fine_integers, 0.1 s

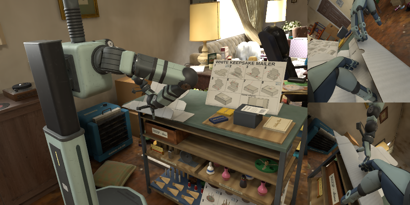R 408 -77 753, 27 23 -94, 73 58 35, 81, tips 12 -10 103, 18 89 104, 3 90 105, -10 93 101. L 518 21 733, 2 -3 -100, -22 98 -4, 81, tips 13 10 103, 17 -89 104, 3 -90 105, -11 -90 102. Base. Camera -503 -949 1283, 68 65 -35, 66 -74 -9
40793,-7717,75313,12851,26640,4972,8060,1240,-1046,10324,1759,8913,10388,319,8952,10475,-966,9341,10072,51763,2119,73267,-3438,31066,-532,8060,1325,1042,10328,1737,-8937,10411,269,-8964,10534,-1082,-9017,10185,0,0,0

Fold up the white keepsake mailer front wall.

38464,-8403,77264,14459,26583,3256,8060,1249,-1032,10312,1754,8915,10386,313,9008,10526,-1256,9686,9982,51509,2375,72130,-3420,31205,-167,8060,1124,925,10337,1736,-8927,10422,318,-9245,10621,-1099,-9003,10236,2,-2,-3
